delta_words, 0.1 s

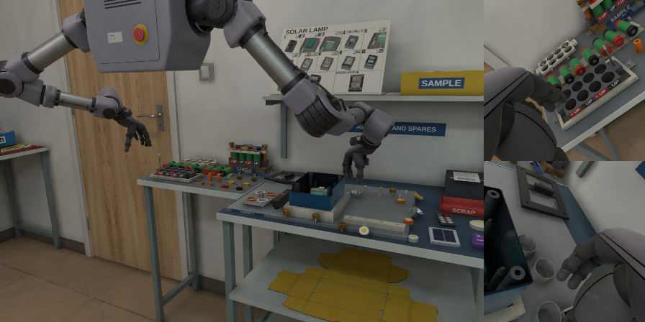R 375 359 1212, -1 100 2, -24 -2 97, 48, tips 15 15 124, 23 79 125, 5 79 126, -11 40 66, -27 38 59. L -428 273 1443, 0 100 0, -48 0 -88, 96, tips 15 12 123, 26 -105 124, 5 -106 125, -16 -106 122, -40 -102 103. Base. Camera 451, -1 23 97, 100 3 0

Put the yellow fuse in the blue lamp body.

R right 14 down 23 away 10 tipnear 1 ccw 3 tipright 1 open 1t500500500i500500500r500500500l500500500 L right 1 tipaway 0t500500500
